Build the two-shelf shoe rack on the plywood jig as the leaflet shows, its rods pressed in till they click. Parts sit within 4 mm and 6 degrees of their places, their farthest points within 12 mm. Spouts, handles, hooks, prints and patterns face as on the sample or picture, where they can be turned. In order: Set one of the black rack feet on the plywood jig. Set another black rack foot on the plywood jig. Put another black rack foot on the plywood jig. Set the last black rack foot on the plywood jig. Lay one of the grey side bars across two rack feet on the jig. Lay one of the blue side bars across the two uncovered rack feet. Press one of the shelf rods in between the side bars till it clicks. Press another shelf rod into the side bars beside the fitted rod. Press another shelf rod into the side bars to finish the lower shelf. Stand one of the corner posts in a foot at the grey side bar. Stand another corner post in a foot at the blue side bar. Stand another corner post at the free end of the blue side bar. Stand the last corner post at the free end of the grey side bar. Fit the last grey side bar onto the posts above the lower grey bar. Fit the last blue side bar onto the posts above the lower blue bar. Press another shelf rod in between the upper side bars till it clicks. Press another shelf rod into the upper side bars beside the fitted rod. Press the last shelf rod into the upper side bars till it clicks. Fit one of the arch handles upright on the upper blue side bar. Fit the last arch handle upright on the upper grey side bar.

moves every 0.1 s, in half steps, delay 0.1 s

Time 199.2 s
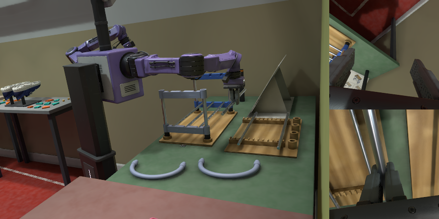C515 R577595595501600500411501545012e524534530 L447543734538592506486500599094e347521729

R450380540499500504500
R441388550
R432400560
R423412568e526486532
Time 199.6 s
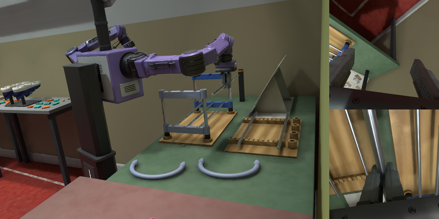C515 R567573603499600500411500545012e526532532 L447543734538592506486500599094e347521729

R415428576e533488540
R409446583499500504500
R403464588
R399482589
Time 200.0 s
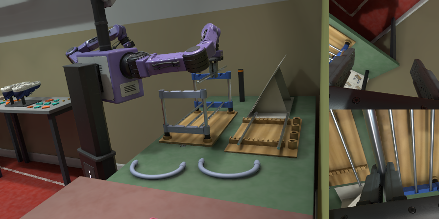C515 R554563614499600499411499545012e529530537 L447543734538592506486500599094e347521729

R397498588
R395512587502498501500
R397526582502500499500
R400534576e527496568
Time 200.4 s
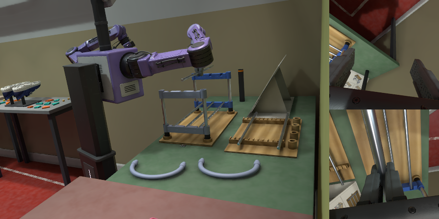C515 R535564631499600499411499545012e536526549 L447543734538592506486500599094e347521729

R415538562502500499500e522504562
R431536547
R457524528
hold
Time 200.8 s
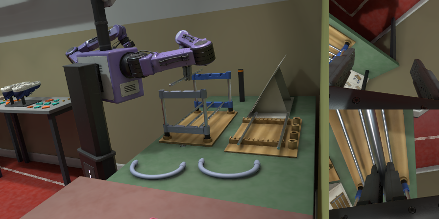C515 R524569639500600499411500545012e539527557 L447543734538592506486500599094e347521729

R493504504502500501500
hold
hold
hold
R500512500
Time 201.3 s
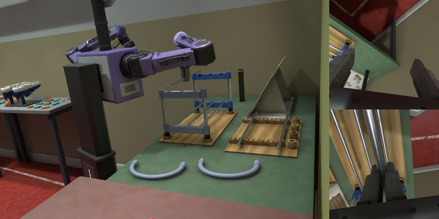C515 R522570640499600500411499545012e539527559 L447543734538592506486500599094e347521729

R500524500499500498500
R500532500
R500532500
R500530500
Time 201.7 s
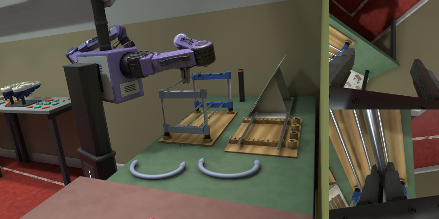C515 R522573640500600500411500545012e540528559 L447543734538592506486500599094e347521729

R500528500
R500528500
R502528499
R502526499
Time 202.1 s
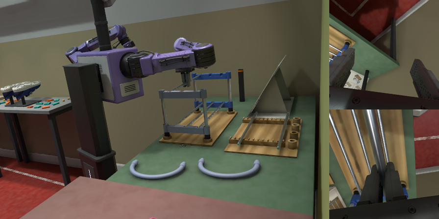C515 R522578640501600500411501545012e540530559 L447543734538592506486500599094e347521729

R502532499
R504536499
R504540499
hold
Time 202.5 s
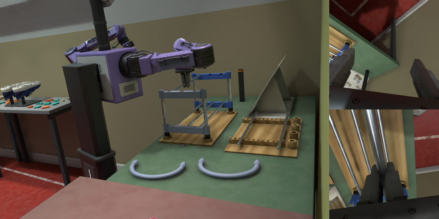C515 R522578640501600500410501545012e540530559 L446542734539592506486500599094e347521729

hold
hold
R502520499499500502500e500516500
R502504501500500500500
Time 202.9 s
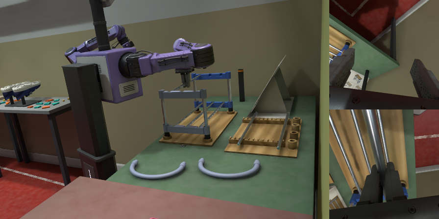C515 R522578641502600501410501545012e540530558 L446543734539592506486500599094e347521729

R502500501
R500500500500500500517
hold
R498500499
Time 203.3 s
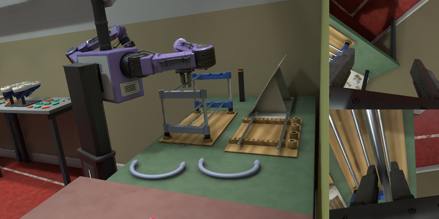C515 R522579641502600501410501545029e540531559 L447543734538592506486500599094e347521729

hold
R500496500
R500472500
R502448499
